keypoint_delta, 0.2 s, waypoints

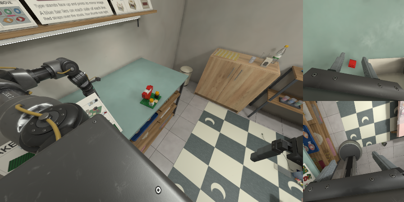R 327 294 33, 0 100 0, 77 0 -64, 110. L -375 544 508, 18 98 12, 60 -2 -80, 52. Base. Head 40 47. Camera 643, 1 74 68, 100 -1 0

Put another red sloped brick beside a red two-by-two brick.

R500500500 L468517466496500497501499501 B500500500
